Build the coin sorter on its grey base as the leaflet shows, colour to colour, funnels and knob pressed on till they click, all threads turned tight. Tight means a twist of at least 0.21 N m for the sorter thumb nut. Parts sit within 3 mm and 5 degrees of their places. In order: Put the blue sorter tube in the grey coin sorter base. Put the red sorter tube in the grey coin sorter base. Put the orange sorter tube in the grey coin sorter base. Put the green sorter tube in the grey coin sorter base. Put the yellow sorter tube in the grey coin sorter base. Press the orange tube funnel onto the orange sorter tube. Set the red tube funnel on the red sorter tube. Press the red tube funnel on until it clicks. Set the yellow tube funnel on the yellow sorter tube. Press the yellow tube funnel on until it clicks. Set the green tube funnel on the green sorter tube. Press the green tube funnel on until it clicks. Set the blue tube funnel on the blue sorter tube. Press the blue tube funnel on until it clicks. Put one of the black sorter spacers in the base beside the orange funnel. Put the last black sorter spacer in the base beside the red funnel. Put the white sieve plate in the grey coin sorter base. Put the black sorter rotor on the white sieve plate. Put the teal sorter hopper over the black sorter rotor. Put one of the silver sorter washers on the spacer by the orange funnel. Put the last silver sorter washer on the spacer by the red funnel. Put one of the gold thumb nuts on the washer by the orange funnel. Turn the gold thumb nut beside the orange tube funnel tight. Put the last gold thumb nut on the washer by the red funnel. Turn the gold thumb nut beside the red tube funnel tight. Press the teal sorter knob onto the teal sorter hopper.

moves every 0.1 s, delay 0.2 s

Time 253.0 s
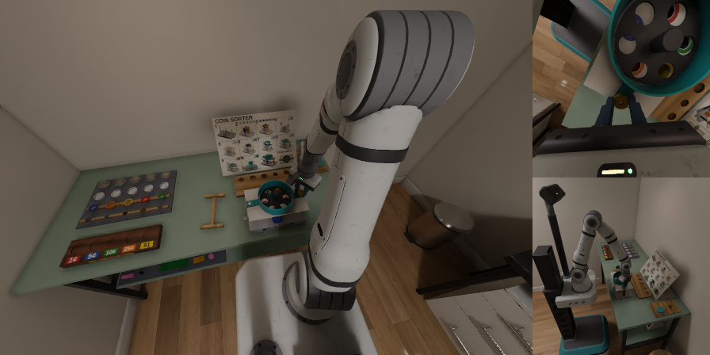C552 R533657351500600499431500573026e530521298

R499500500500539500500
R500500500500523500500
R500500500500514500500
R500500500500512500504
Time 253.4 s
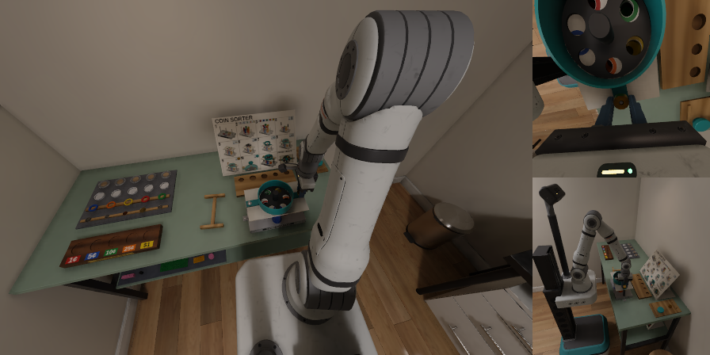C552 R533657351500600499495501600026e530521298

R500500500500511500500
R500500500500511500500
R500500500500512500500
R500500500500512500500
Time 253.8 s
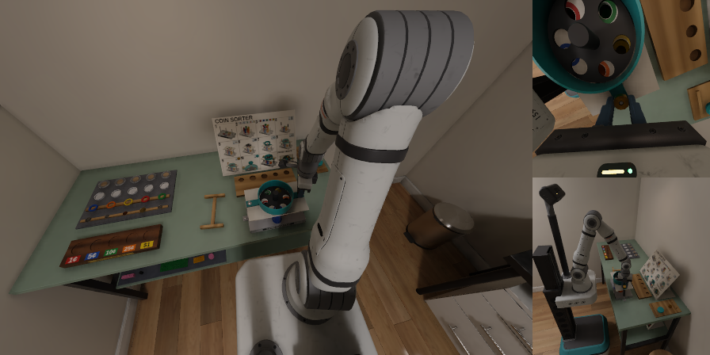C552 R533657351500600500516500599025e530521298

R500500500500512500500
R500500500500512500500
R500500499500512500500
R500500499500512500500
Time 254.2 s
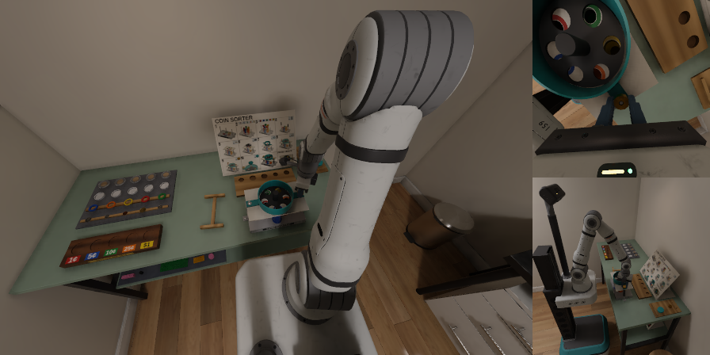C552 R533657351500600500533500594025e530521298

R500500499499510500500
R500500499499507500500
R500500499500505500500
R500500500500499500500
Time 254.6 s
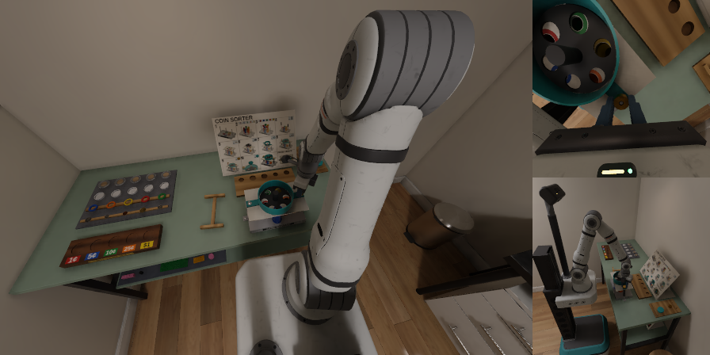C552 R533657351500600500545500589025e530521298

hold
hold
hold
hold
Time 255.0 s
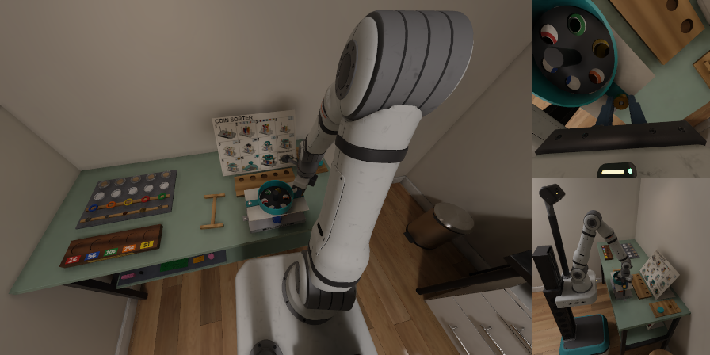C552 R533657351500600499547500588025e530521298

R500500500500499500510
hold
hold
hold
R500498500
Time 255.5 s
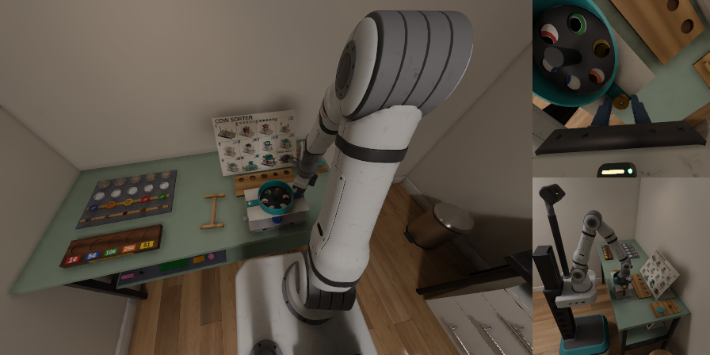C552 R533657351500600499546501589035e530521298

R500493500500498500500
R501489502500496500500
R503485509500493500500
R505485518500490500500
